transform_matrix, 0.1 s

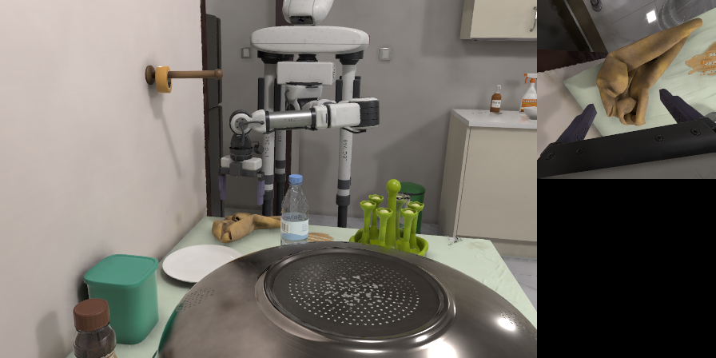R 666 -120 96, 1 0 -100, 19 98 0, 110. Camera 1884 212 515, -94 -19 -28, -20 98 1
matrix: -0.983 0.185 0.009 0.666 0.185 0.983 -0.001 -0.120 -0.009 0.001 -1.000 0.096; gripper: 0.110

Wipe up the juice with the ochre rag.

matrix: -0.981 0.194 0.009 0.666 0.194 0.981 -0.001 -0.120 -0.009 0.001 -1.000 0.096
